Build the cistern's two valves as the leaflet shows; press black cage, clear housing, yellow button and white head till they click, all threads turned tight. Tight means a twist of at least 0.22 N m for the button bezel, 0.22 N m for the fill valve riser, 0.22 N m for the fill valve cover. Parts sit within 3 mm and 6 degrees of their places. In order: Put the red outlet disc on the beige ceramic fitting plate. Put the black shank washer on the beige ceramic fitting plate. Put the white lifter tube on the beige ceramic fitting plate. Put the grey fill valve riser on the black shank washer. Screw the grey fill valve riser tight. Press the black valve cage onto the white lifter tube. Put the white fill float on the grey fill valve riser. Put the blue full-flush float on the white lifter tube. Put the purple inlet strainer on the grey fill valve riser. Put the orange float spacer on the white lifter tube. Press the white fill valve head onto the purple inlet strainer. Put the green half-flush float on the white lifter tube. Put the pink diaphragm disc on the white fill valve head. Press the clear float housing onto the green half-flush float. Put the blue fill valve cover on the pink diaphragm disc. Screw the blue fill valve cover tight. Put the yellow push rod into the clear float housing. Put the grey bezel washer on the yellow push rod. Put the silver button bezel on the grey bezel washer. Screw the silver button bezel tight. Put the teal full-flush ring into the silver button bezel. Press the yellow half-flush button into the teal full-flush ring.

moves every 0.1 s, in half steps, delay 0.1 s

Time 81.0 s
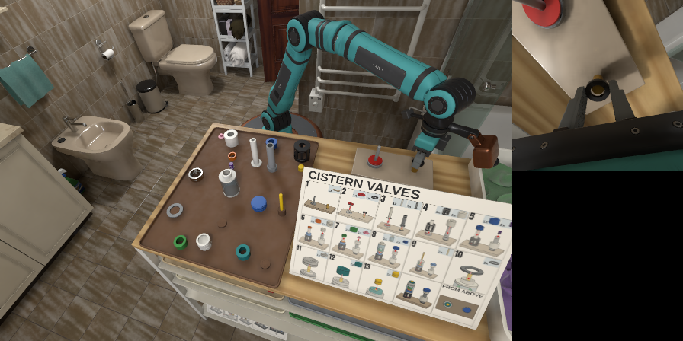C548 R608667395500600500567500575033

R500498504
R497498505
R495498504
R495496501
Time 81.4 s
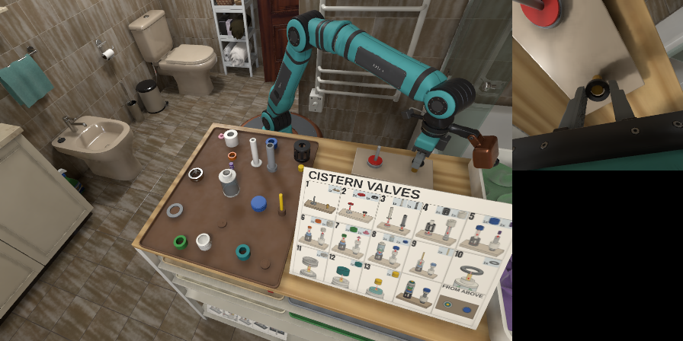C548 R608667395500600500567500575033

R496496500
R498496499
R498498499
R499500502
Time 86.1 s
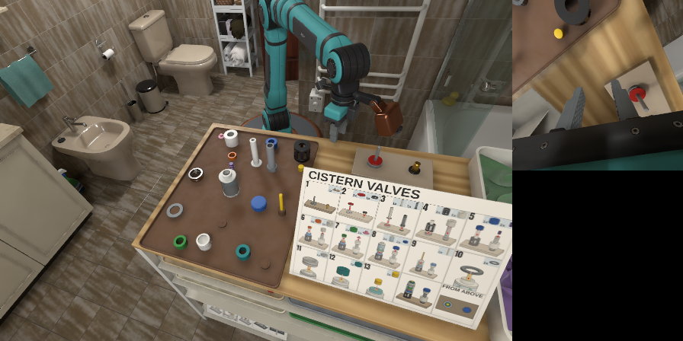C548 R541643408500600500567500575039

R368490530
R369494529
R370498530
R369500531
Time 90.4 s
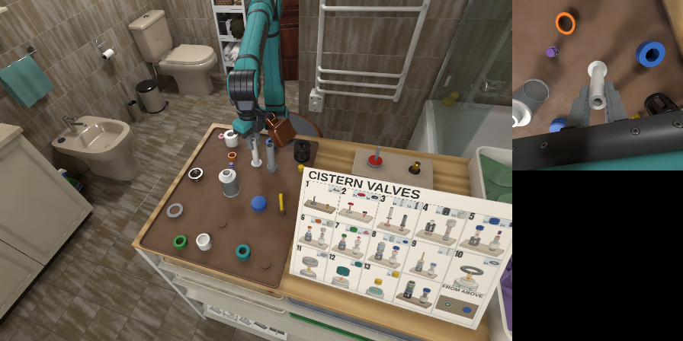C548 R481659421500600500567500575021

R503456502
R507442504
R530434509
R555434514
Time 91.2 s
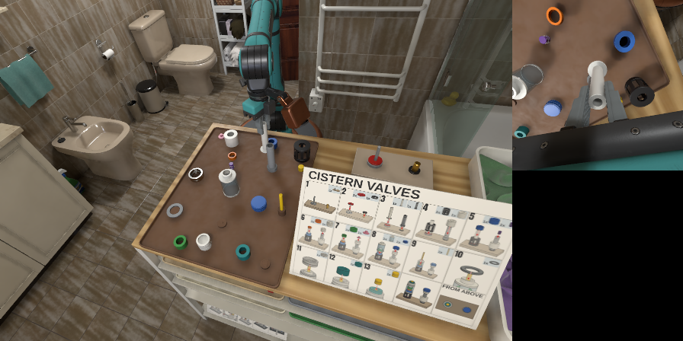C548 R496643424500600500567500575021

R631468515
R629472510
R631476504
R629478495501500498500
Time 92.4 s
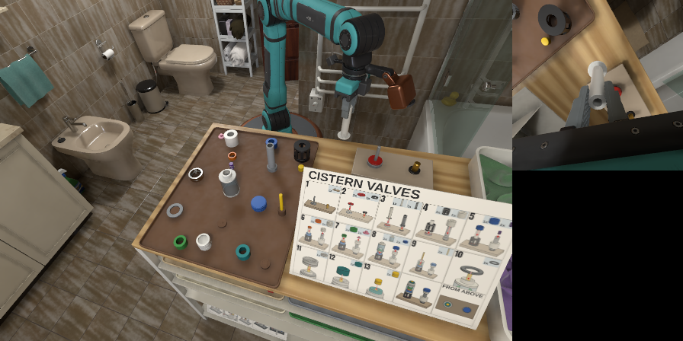C548 R560632417499600500567500575021

R599498447
R581500455
R555502470
R535502481
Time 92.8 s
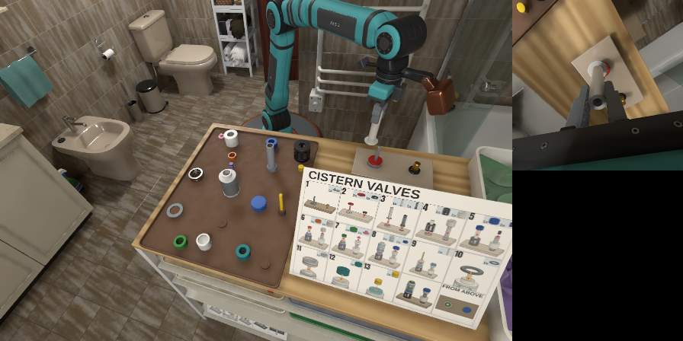C548 R577632408500600500567500575021

R517500491
hold
hold
hold
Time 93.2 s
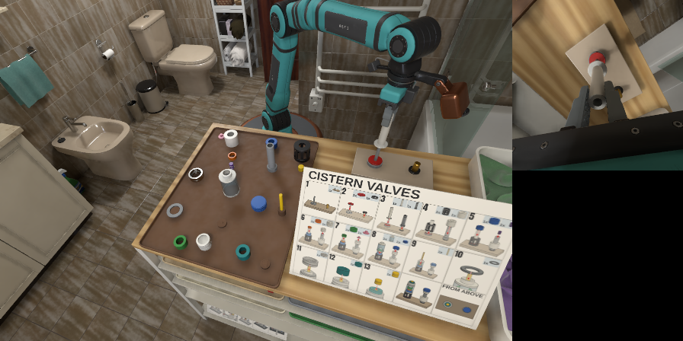C548 R581633406500600500567500575021

hold
hold
hold
R495498501
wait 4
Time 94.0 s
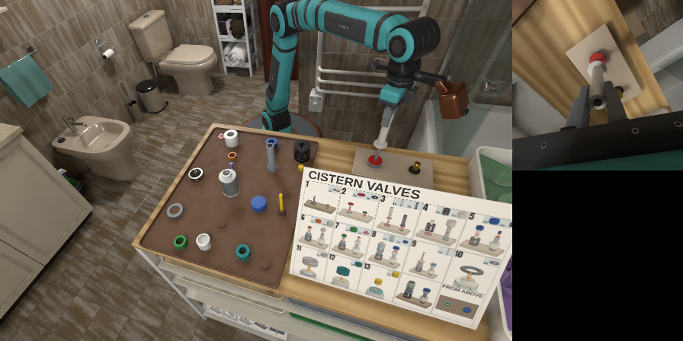C548 R580633406500600500567500575021

hold
R498502503
R498506503
R498510503
R499510502
R497508501
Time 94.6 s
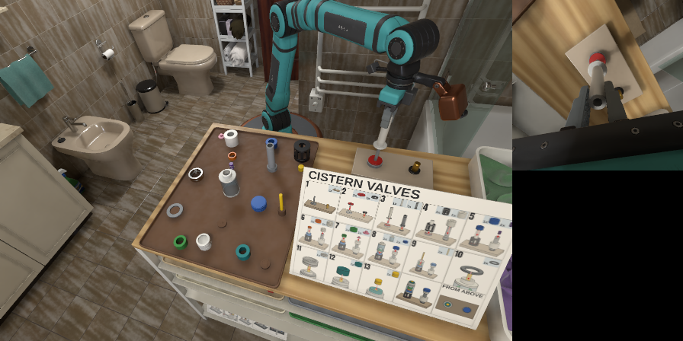C548 R580635406500600500567500575021

R497508501
R497508501
hold
R498502503
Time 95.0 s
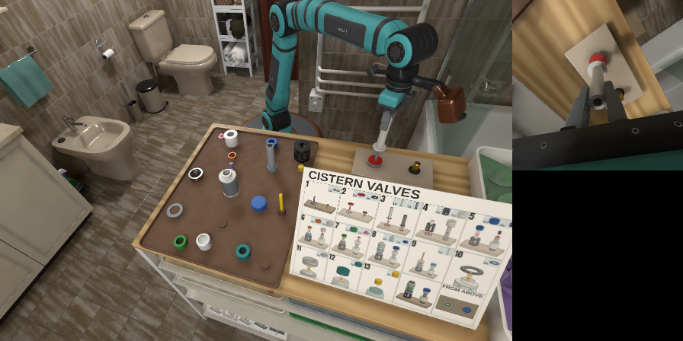C548 R580637406500600500567500575021

hold
hold
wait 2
R497504501
R497512501
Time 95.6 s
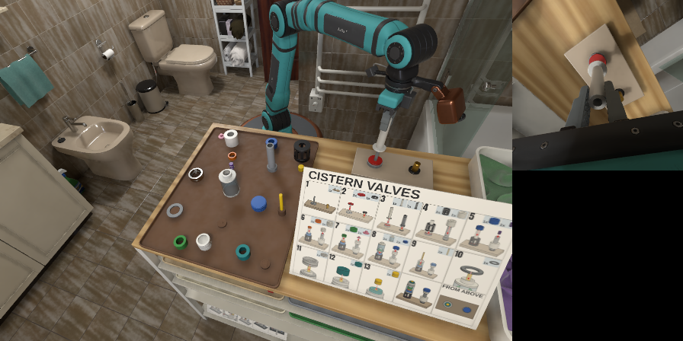C548 R580637406500600500567500575021

R497528501
R499542502
R499548502
R499546502
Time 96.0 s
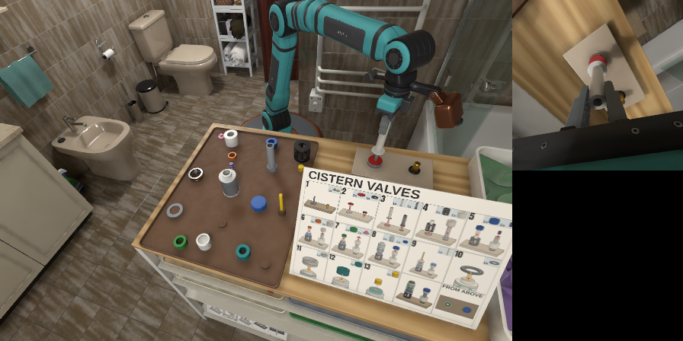C548 R580641406500600500567500575021

R498538503
R496530502
R496520502
R497512501
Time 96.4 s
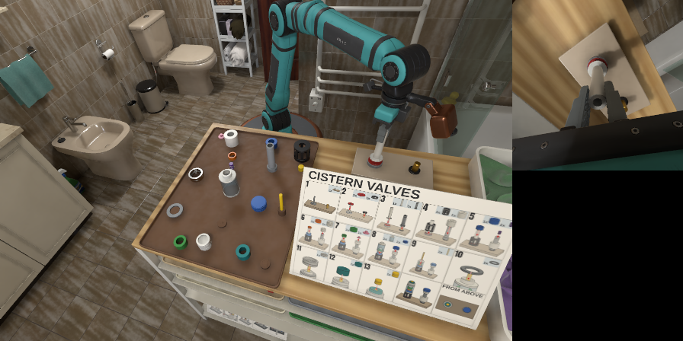C548 R580649406500600500567500575021

R499506502
R499500502500500500511
hold
hold
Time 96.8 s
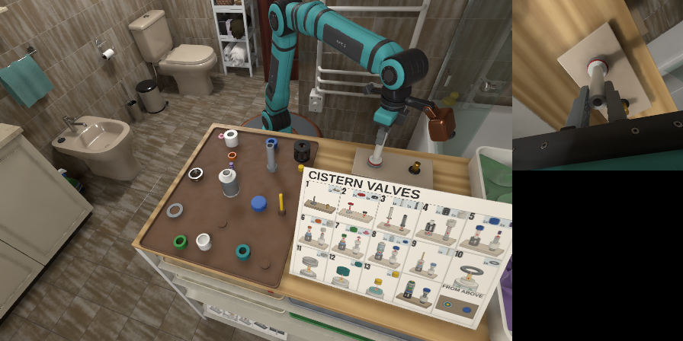C548 R580651406500600500567500575032

hold
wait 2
R499486502
R497472501
R496452502
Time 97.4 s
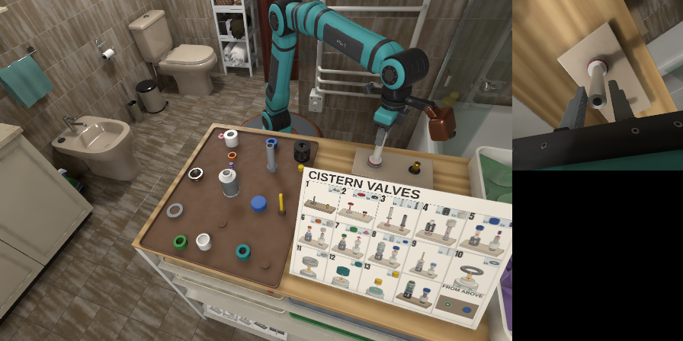C548 R580649406500600500567500575032

R489438503500498500500
R472434504500490500500
R445440507500478500500
R410454509500464500500
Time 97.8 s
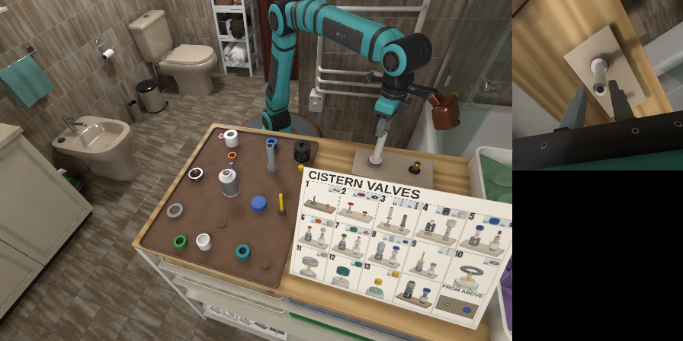C548 R577639406500600500563500578032

R383468512500454500510
R366482513500448500500
R361494515500444500500
R359502514500444500500
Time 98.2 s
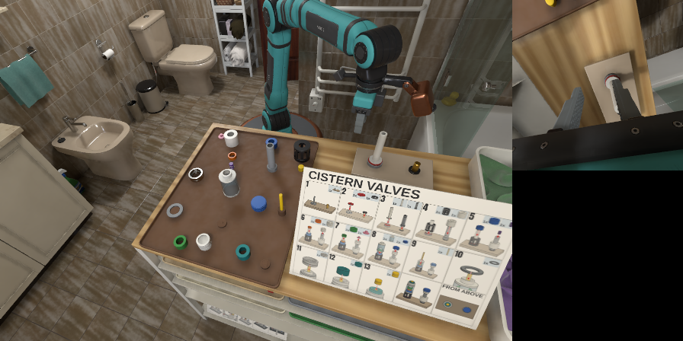C548 R556636408500600500538500593042

R359508514500444500500
R361510515500444500500
R361514515499444502500
R361516515499444502500
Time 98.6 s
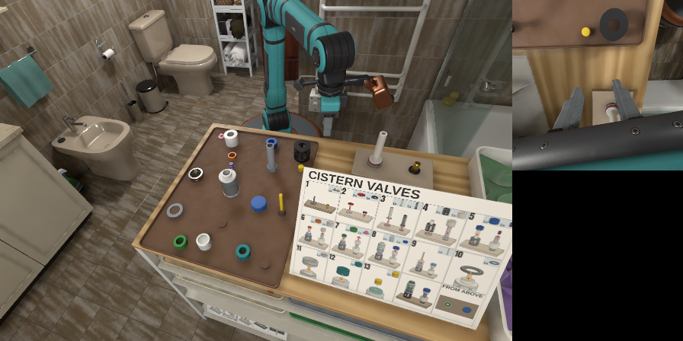C548 R533637410501600500505500600042

R361520515499444502500
R364522514501444503500
R369524512501448503500
R383522512501454503500
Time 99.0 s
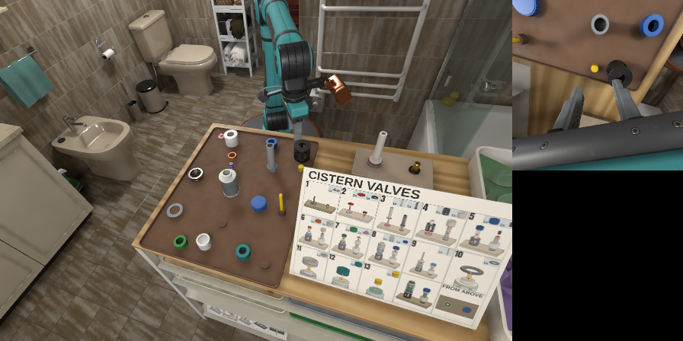C548 R509641411501600500472500596042

R403520510499462502500
R430514507499472502500
R455510506499482502500
R477504503
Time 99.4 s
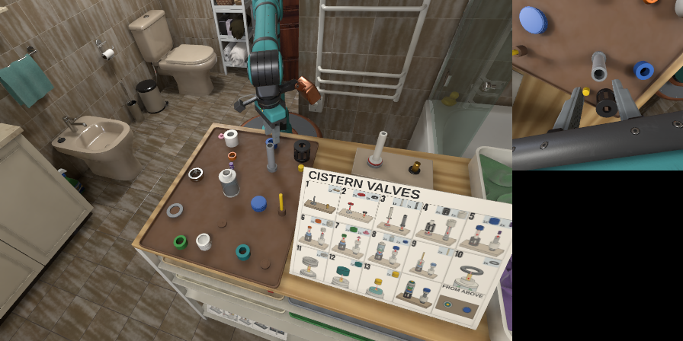C548 R495644412501600500454501589042

R492500502502496501500
hold
hold
hold
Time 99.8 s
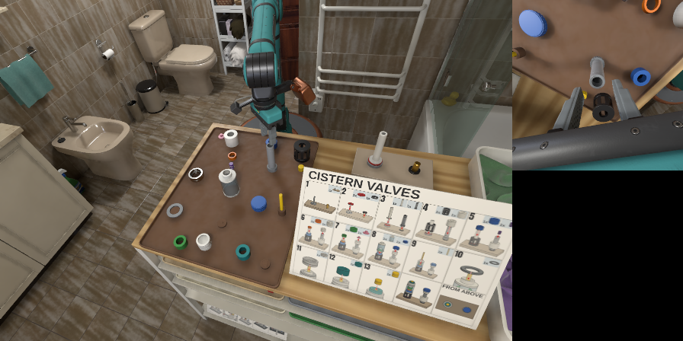C548 R494645412500600500452500588042

hold
hold
R503498502
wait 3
R501510503
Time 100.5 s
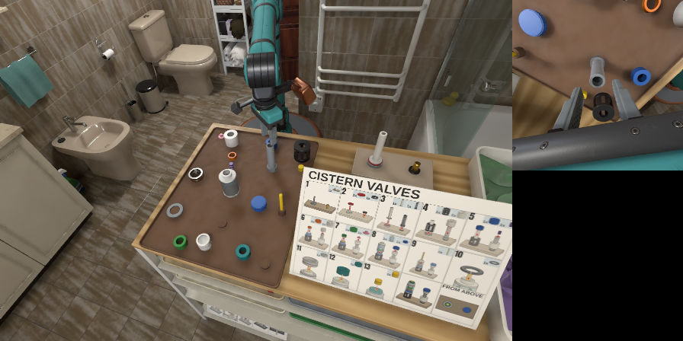C548 R495645412500600500452500588042

R502524501
R502546501
R502560501
R501564503
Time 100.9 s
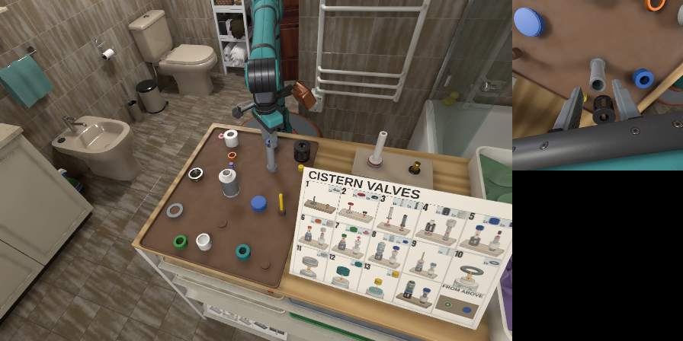C548 R495650412500600500452500588042

R501556503
R501540503
R501526503
R501512503
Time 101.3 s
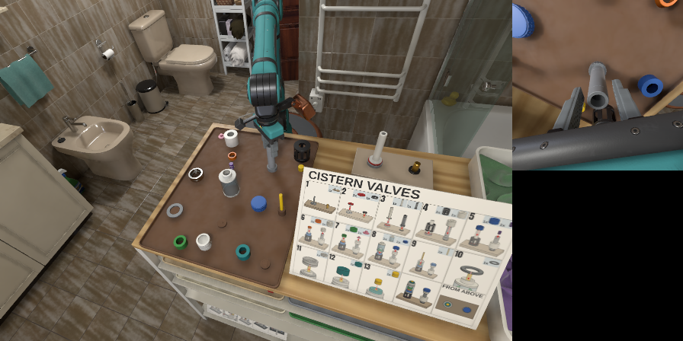C548 R495660412500600500452500588042

hold
hold
hold
R499498502500500500472
hold
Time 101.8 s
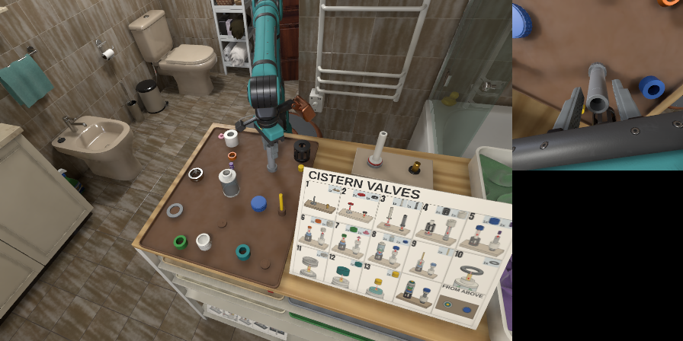C548 R495661412500600500452500588042

hold
R502498501
hold
hold
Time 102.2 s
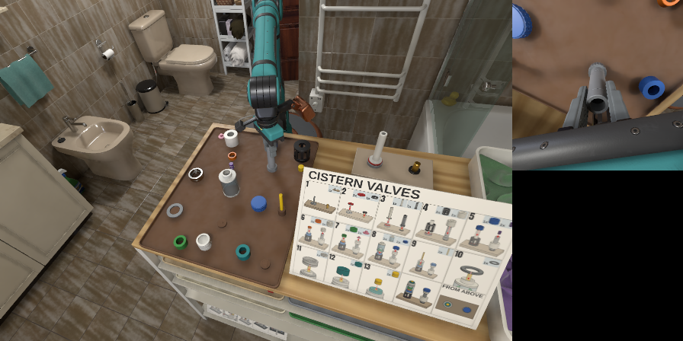C548 R495661412500600501452500588025

R501488503
R501474503
R502456501
R508442498500498500500
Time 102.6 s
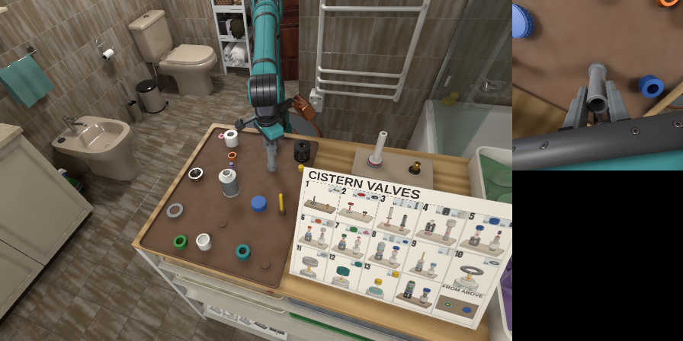C548 R495658412500600501452500588025

R526436488499492502500
R549440476500484500500
R580448459500474500500
R601458448500468500500
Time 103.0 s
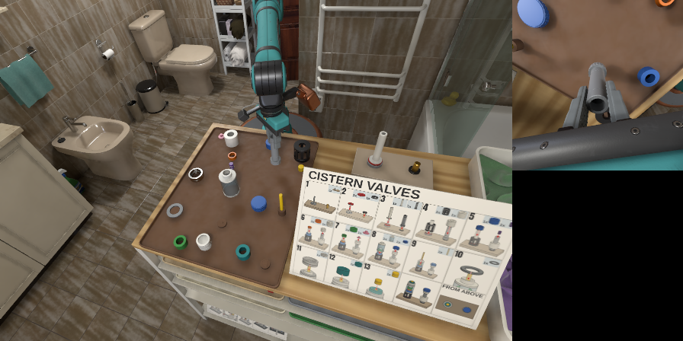C548 R502648409500600501446499584025

R617468444498462499500
R622474445498460499500
R624480448498460499500
R624484453500460500500
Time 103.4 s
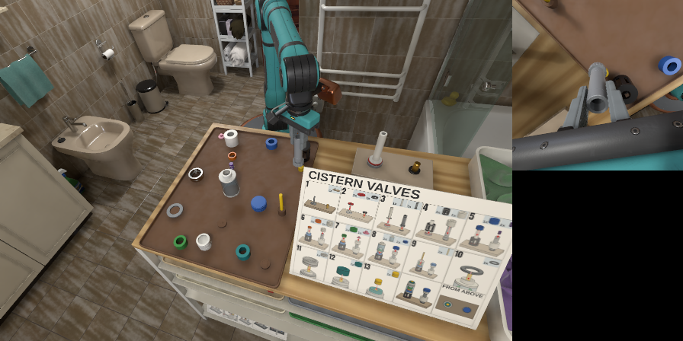C548 R522643399500600500428500570025

R625488458500460500500
R627492464499460497500
R628494469499460497500
R628496477499460497500
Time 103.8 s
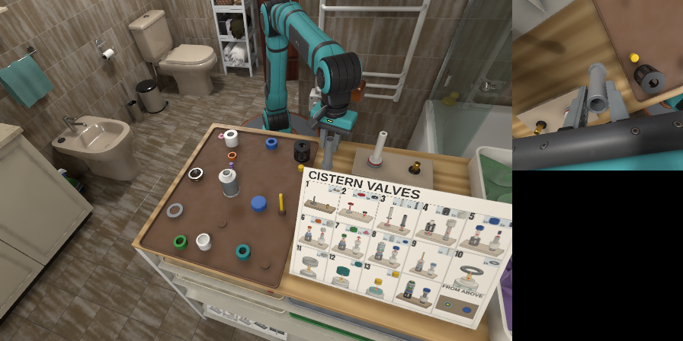C548 R543642393500600500414500551025

R630496482500460500500
R630498489500460500500
R631500495500460500500
R632500502499460497500
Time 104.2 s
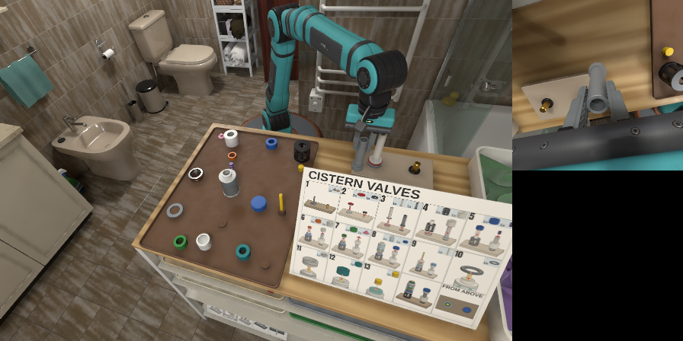C548 R566642390499600500404499529025

R631502506499460497500
R633504512501462498500
R631506515500462500500
R627506518500462500500
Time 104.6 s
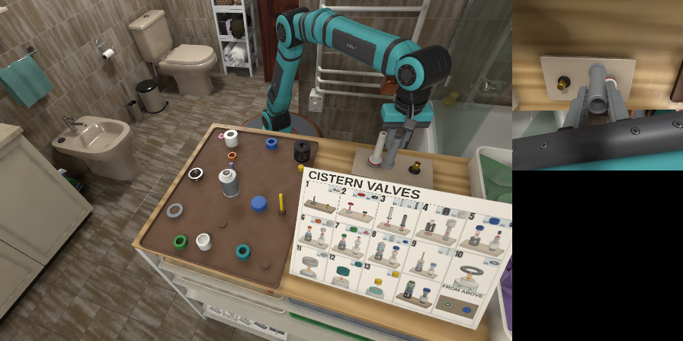C548 R589643392500600500400500506025

R610506519498466499500
R590504517499472497500
R564504513501480498500
R542504509501488498500
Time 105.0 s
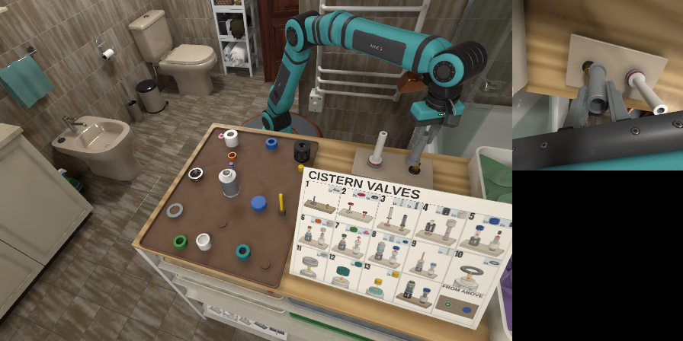C548 R606644395500600500401500488025

hold
R507498504
hold
hold
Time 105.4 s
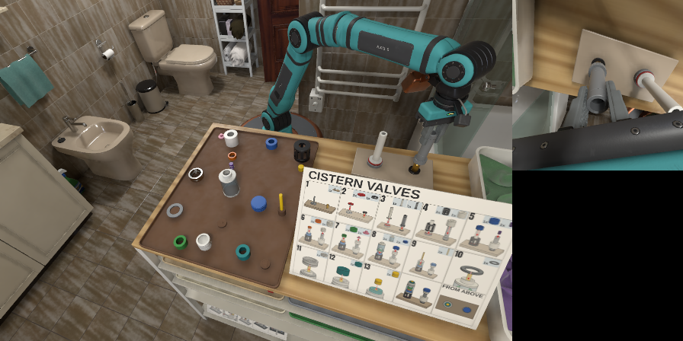C548 R609645395500600500401500486025

hold
hold
hold
hold
R495496501
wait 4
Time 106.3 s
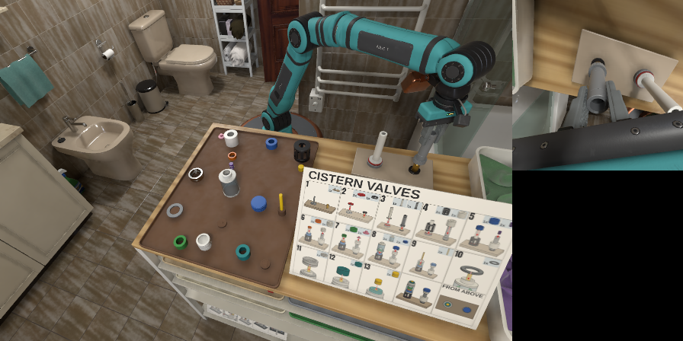C548 R608645395500600500401500486025

R496498502
R496502502
R496506502
R498508503
R498510503
R498510503
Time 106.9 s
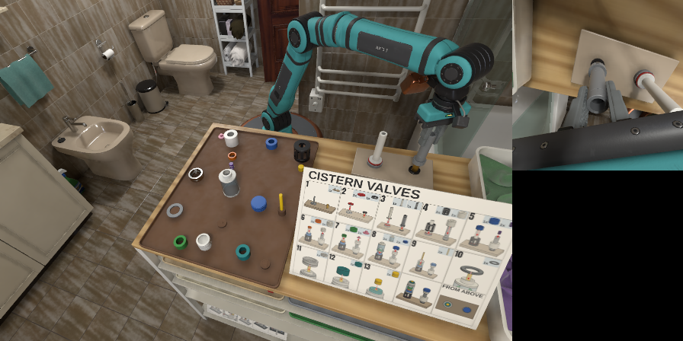C548 R608646395500600500401500486025

R497510501
R497508501
R497508501
R499508502
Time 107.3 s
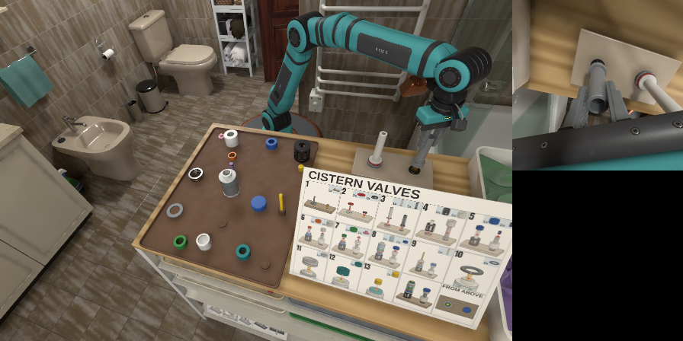C548 R608649395500600500401500486025

R499510502
R499510502
R496510502
R496510502
